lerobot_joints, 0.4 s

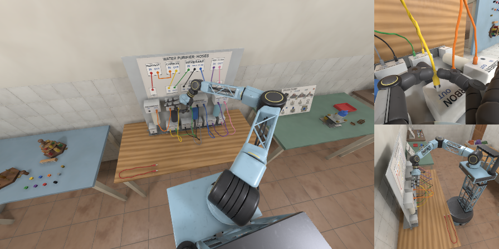R joints 55 82 83 98 -57 58 -42, 766 47 1159, 7 55 -83, 23 80 55, 5, tips 0 -18 158, 30 126 156, 0 10 160, -30 124 157. Torso joints 741. Base. Head -16 50. Camera 14 182 1888, 62 -18 -77, -28 -96 0
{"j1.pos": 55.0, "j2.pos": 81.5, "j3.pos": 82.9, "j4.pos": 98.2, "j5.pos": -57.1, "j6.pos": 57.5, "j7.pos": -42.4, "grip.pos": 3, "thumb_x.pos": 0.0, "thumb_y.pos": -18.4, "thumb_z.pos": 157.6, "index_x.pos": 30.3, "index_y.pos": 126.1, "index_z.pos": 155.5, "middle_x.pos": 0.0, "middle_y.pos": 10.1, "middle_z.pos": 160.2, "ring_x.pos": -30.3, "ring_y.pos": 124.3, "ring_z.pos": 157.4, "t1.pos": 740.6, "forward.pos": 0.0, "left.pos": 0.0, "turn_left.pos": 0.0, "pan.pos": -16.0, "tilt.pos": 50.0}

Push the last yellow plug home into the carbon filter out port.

{"j1.pos": 55.0, "j2.pos": 81.5, "j3.pos": 82.9, "j4.pos": 98.1, "j5.pos": -57.0, "j6.pos": 57.6, "j7.pos": -42.3, "grip.pos": 0, "thumb_x.pos": 0.0, "thumb_y.pos": -10.7, "thumb_z.pos": 154.0, "index_x.pos": 30.3, "index_y.pos": 126.5, "index_z.pos": 155.2, "middle_x.pos": 0.0, "middle_y.pos": -2.8, "middle_z.pos": 152.4, "ring_x.pos": -30.3, "ring_y.pos": 124.2, "ring_z.pos": 157.6, "t1.pos": 740.6, "forward.pos": 0.0, "left.pos": 0.0, "turn_left.pos": 0.0, "pan.pos": -15.9, "tilt.pos": 50.0}
